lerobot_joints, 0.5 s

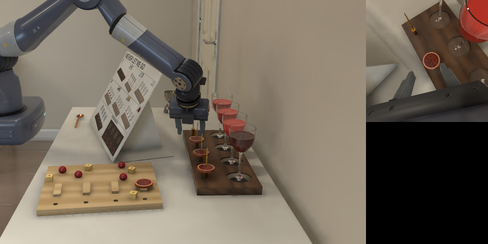R joints 17 64 59 34 63 69, 643 -64 908, 13 48 -87, 97 -25 1, 58. Torso joints 570. Base. Camera 500 -1331 1348, 9 95 -31, 100 -8 3
{"j1.pos": 17.1, "j2.pos": 63.9, "j3.pos": 59.2, "j4.pos": 34.0, "j5.pos": 62.6, "j6.pos": 69.5, "grip.pos": 53, "t1.pos": 569.6, "forward.pos": 0.0, "left.pos": 0.0, "turn_left.pos": 0.0}

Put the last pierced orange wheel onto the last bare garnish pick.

{"j1.pos": 19.0, "j2.pos": 69.2, "j3.pos": 46.3, "j4.pos": 23.8, "j5.pos": 83.7, "j6.pos": 46.1, "grip.pos": 53, "t1.pos": 569.6, "forward.pos": 0.0, "left.pos": 0.1, "turn_left.pos": 0.0}
